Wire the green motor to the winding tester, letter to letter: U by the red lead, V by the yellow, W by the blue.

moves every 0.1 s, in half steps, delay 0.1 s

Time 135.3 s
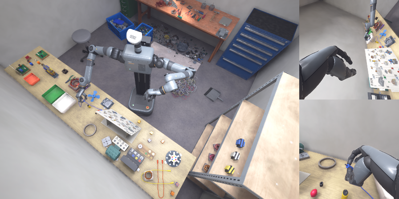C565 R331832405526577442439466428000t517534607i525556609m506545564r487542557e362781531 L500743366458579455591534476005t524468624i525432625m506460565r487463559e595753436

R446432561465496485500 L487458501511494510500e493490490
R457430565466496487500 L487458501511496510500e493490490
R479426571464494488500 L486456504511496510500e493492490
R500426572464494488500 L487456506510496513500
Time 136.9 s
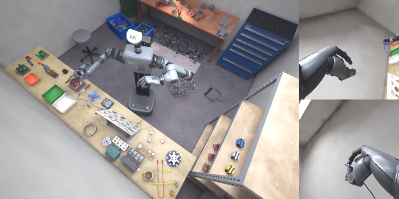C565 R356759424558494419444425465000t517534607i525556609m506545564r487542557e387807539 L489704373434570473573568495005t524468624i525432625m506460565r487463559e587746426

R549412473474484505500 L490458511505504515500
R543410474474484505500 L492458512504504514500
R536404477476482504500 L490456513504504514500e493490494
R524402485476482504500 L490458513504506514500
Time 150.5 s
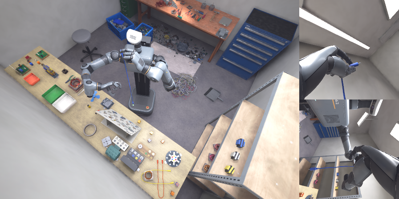C565 R442754386569558456568470567032t517513609i527579610m506544575r487540566e358768458 L464651392406515531513599491000t526460623i525436625m506460565r487463559e546745400

R529576511478502523500
R526564510480504520500
R518550507485504515500
R513534505490502511500
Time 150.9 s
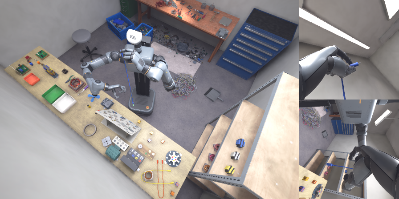C565 R448770388558560444573494568032t517513609i527579610m506544575r487540566e356769461 L464651392406515531513599491000t526460623i525436625m506460565r487463559e546745400

R506516504494500505500
hold
R500500500
hold
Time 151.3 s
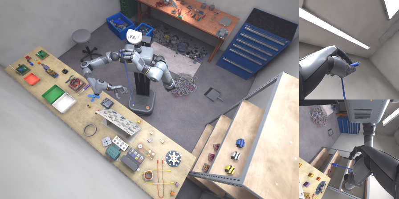C565 R449773388555560442573499568032t517513609i527579610m506544575r487540566e356769462 L464651392406515531513599491000t526460623i525436625m506460565r487463559e546745400

Rt508506503i499494503m500496495r500498494
Rt508520500m500498493
Rt507527498i500494503m500498492r500498494
Rt503525497i499493503m500499494
Ri499493502
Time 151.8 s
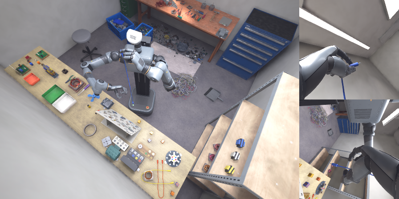C565 R449773388555560442573499568007t525534610i526573613m506542567r487538560e356769462 L464651392406515531513599491000t526460623i525436625m506460565r487463559e546745400

Ri499493502m500499498
Rt500503501i499493502
Rt499500503i499493502
Rt499498505i499493501
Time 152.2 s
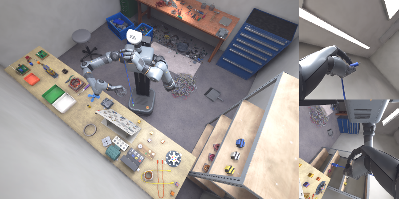C565 R449773388555560442573499568000t526545609i525565617m506540565r487537560e356769462 L464651392406515531513599491000t526460623i525436625m506460565r487463559e546745400

Rt499497506i499495501
Rt500497506i500499502
Rt500497505
Rt500497504i500502503
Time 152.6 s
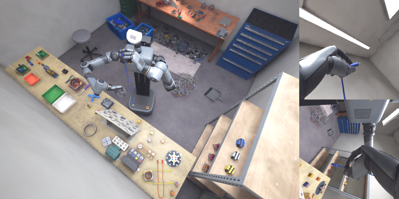C565 R449773388555560442573499568000t525540618i525560619m506540565r487537560e356769462 L464651392406515531513599491000t526460623i525436625m506460565r487463559e546745400

Rt499497503i500503502
R506508499t499497503i500503503
R513520501501500497500t499496503i500504502
R522530499501502497500t499495503i500504502
R525538498500502496500t499495503i500504502
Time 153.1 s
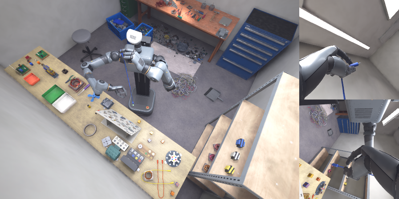C565 R451776388556559442573498568000t524536621i525564623m506540565r487537560e357771461 L464651392406515531513599491000t526460623i525436625m506460565r487463559e546745400

R528542499500502496500t500497502
R530546500500504496500
R534546498498504496500
R534540493500502496500
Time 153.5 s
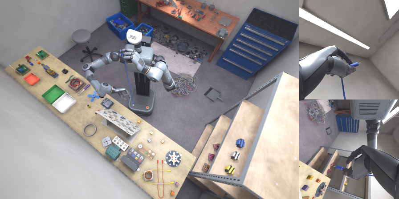C565 R458786388556558441575495566005t523532624i525568624m506540565r487537560e358777460 L464651392406515531513599491000t526460623i525436625m506460565r487463559e546745400

R532528483
R528512474
R522502477
R517498484
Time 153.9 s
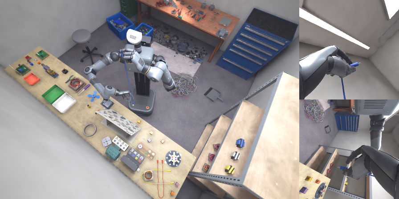C565 R464791384557557441575494566005t523532624i525568624m506540565r487537560e362780454 L464651392406515531513599491000t526460623i525436625m506460565r487463559e546745400

R507496492
R502498499
hold
hold
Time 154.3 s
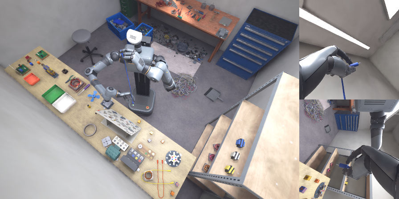C565 R466791382557557441575494566005t523532624i525568624m506540565r487537560e363780453 L464651392406515531513599491000t526460623i525436625m506460565r487463559e546745400

Rt500509499i499492500
Rt501515496i499485495
Rt501513497i499485495
Rt502515495i499485494
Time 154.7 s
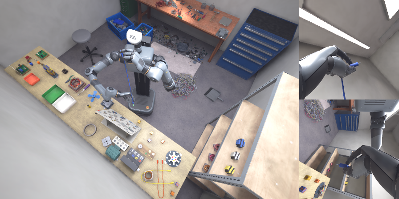C565 R466791382557557441575494566000t523538623i525562624m506540565r487537560e363780453 L464651392406515531513599491000t526460623i525436625m506460565r487463559e546745400

Rt503522492i499485494
hold
hold
Rt503519492i499484493
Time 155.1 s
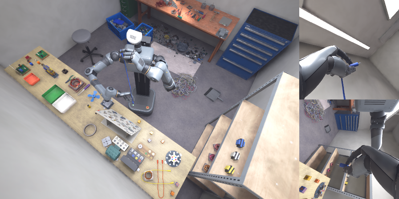C565 R466791382557557441575494566000t524540624i525563623m506540565r487537560e363780453 L464651392406515531513599491000t526460623i525436625m506460565r487463559e546745400

hold
hold
Re495488502
Re486456502
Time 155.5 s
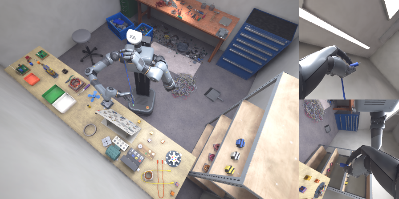C565 R466791382557557441575494566000t524540623i525563623m506540565r487537560e363779453 L464651392406515531513599491000t526460623i525436625m506460565r487463559e546745400

Re483438501
Re486436502
R501498502499500498500e491436500
Re494440501
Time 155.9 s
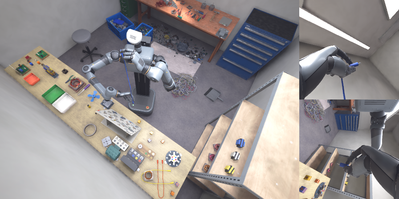C565 R466791382557557441575494566000t524540623i525563623m506540565r487537560e360765453 L464651392406515531513599491000t526460623i525436625m506460565r487463559e546745400

Re498442501 Le500498500
Re498444501
Re505448498
Re504446500
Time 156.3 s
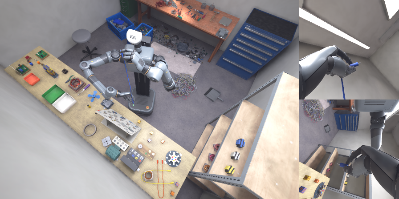C565 R466790382557557440575494566000t524540623i525563623m506540565r487537560e360752453 L464651392406515531513599491000t526460623i525436625m506460565r487463559e547745400

Re510446498
Re512450497
Re508466499
hold
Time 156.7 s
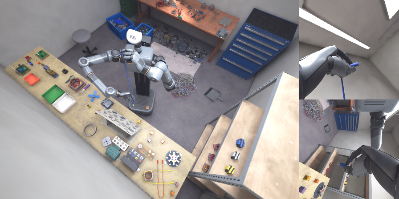C565 R466791382557557440575494566000t524540623i525563623m506540565r487537560e361742453 L464651392406515531513599491000t526460623i525436625m506460565r487463559e546745400

hold
hold
B500500502
B500500508
B500500516
